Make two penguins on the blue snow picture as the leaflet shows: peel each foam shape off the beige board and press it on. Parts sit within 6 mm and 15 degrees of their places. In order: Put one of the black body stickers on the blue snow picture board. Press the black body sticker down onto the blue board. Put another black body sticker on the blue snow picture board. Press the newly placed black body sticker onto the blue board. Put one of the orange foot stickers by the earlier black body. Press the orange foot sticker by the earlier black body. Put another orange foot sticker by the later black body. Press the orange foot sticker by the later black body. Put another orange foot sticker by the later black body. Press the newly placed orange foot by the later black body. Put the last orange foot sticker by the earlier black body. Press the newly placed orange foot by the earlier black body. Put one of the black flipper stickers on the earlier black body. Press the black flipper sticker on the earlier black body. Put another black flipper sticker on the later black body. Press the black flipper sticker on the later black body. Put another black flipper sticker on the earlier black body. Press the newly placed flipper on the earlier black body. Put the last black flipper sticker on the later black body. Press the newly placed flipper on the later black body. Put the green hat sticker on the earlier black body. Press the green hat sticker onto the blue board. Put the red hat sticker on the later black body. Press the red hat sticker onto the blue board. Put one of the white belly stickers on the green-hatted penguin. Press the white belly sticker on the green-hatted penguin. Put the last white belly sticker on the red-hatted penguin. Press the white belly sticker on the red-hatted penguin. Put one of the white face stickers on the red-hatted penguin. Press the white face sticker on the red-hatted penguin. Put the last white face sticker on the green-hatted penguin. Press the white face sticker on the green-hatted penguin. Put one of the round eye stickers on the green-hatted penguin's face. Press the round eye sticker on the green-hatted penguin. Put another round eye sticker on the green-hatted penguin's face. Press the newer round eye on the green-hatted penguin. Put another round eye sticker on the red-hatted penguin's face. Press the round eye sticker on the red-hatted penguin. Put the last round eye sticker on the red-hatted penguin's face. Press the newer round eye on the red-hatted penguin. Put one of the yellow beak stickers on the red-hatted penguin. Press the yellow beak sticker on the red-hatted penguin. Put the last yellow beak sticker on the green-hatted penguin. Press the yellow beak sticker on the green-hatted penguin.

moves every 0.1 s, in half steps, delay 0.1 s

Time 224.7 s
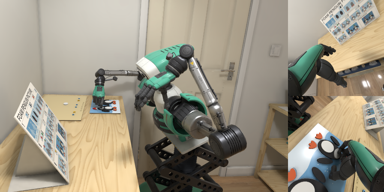C517 R438637621499600508513508401025t517519607i517574606m507543574r490540566l479539559e506590678 L512573458500600500595500531096t515512623i521394624m504394625r487393622l472396602e575590431

hold
R501504503
R501494503i500502503
R499482502t499499500i499503503
R486470503501498498500t500499500i499503502
R468462505t500499500i500501499
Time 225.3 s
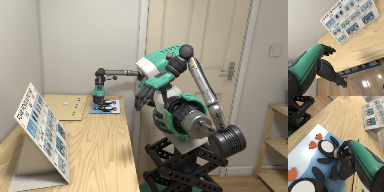C517 R438635621499600508513508401026t516519607i516576609m507543574r490540566l479539559e506590678 L512573458500600500595500531096t515512623i521394624m504394625r487393622l472396602e575590431

R440466510497498501500
R415474515496496499500i500499499
R401486517496496499500
R399492516496496499500
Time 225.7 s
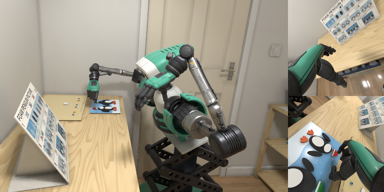C517 R426628623500600506515506401027t516518607i516577608m507543574r490540566l479539559e494595675 L512573458500600500595500531096t515512623i521394624m504394625r487393622l472396602e575590431

R400498519497496501500e411522449
R400502519497496501500
R398506518496494502500
R402516516
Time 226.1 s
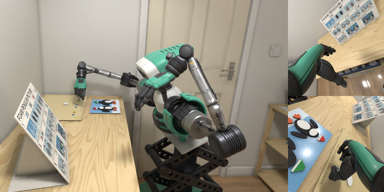C517 R405627627501600502518502402027t516518607i516576608m507543574r490540566l479539559e475600664 L512573458500600500595500531096t515512623i521394624m504394625r487393622l472396602e575590431

R424522511499496502500
R448524508
R474514506
R491504503
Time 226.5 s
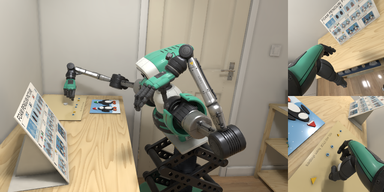C517 R389632629501600499521499402027t516518607i516576608m507543574r490540566l479539559e460600648 L512573458500600500595500531096t515512623i521394624m504394625r487393622l472396602e575590431

R499500502
R500500500500500500500
hold
hold
